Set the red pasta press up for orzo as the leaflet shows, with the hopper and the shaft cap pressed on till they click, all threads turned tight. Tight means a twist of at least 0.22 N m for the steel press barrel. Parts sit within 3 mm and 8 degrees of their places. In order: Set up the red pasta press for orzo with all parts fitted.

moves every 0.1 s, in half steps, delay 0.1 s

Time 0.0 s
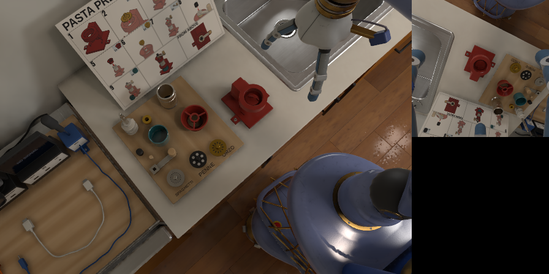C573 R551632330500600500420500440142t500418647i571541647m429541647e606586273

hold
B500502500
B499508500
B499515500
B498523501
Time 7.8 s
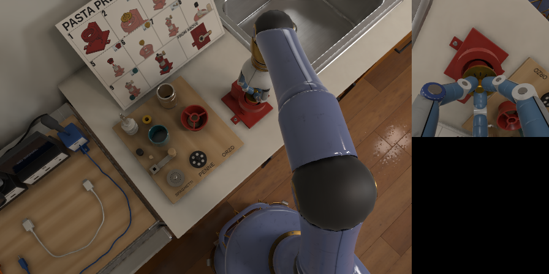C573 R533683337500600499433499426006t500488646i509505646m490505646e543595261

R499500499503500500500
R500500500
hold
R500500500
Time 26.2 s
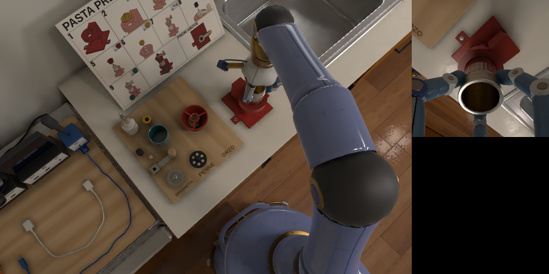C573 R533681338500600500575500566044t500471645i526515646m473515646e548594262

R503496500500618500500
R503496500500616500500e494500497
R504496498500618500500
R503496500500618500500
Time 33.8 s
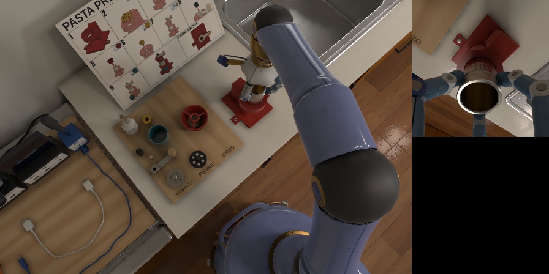C573 R533681338500600499576500565045t500469646i524516646m472514646e549594263

R504496498500616500500
R503496497500616500500
R503496497500616500500i468481480m535477478
R503496497500610500500
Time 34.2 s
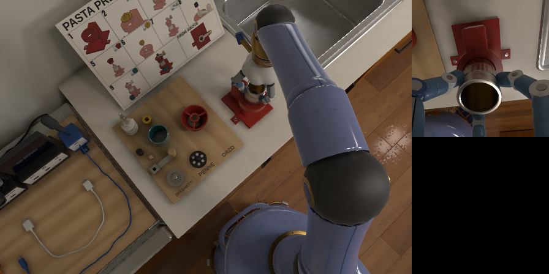C573 R533681338499600499599501486045t500469646i524516645m472514646e546595262

R501496496500598500500
R500496497500584500500
R500496497500568500500
R500496497500552500500
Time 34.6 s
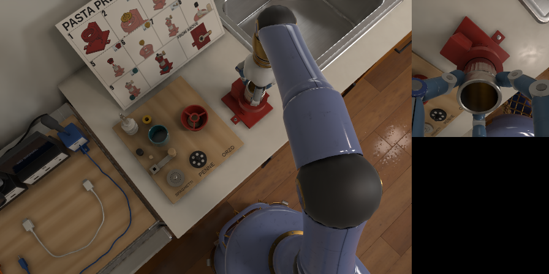C573 R533681338499600500572500430045t500469646i524516645m472514646e544595261

R500496497500538500500i469480480m536478478
R499496499500530500500
R499496499500528500500
R499496499500526500500
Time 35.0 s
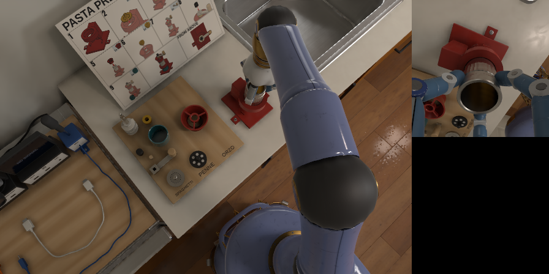C573 R533681338499600500552500415044t500469646i525514646m473516646e543595261

R499496499501526499500
R500496500501528499500
R500496500500528500500i467483480m534475478
R500496500500526500500
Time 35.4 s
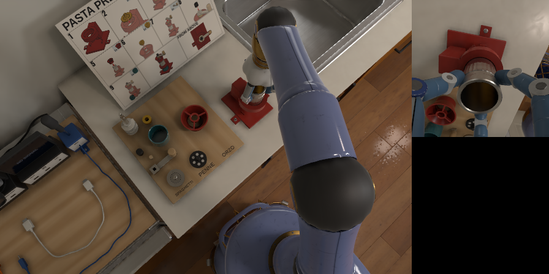C573 R533681338499600500534500406044t500469646i525514646m473516646e542595261

R500496500500526500500
R500496500500528500500i467484480m534474477e483502498
R500496500500528500500e459510494
R500496500500528500500e442516492
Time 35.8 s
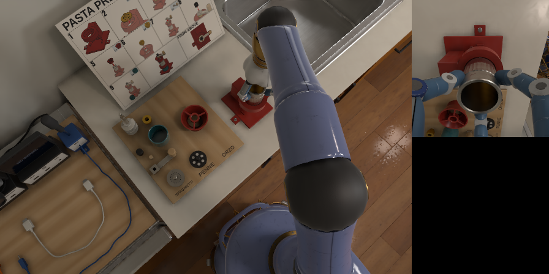C573 R533681338499600500515500401044t500469646i525514646m473516646e538596260

R500496500501528499500e436522492
R500496500501526499500e439524495
R500500500500500500500i466486481m533472477e500500500
hold
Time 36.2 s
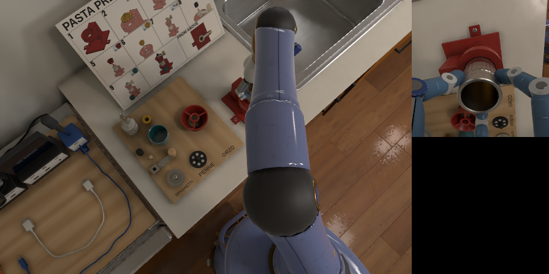C573 R533682338499600500504500400044t500469646i527513646m475517646e529599259

hold
Rm532473478
hold
Ri469485482m532474478
R500498500t500514496i483493494m516487493
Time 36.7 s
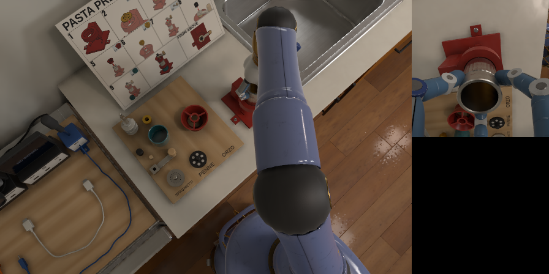C573 R533681338499600500506500400044t500469646i526514646m474516646e531598259

Rt500499500i500500501m500500501e493502499
R500496500i501501500m499500500
R500498500t500499500m499500500
Rt500499499i501501499m499500499
Rt500497499i502501499m498501499
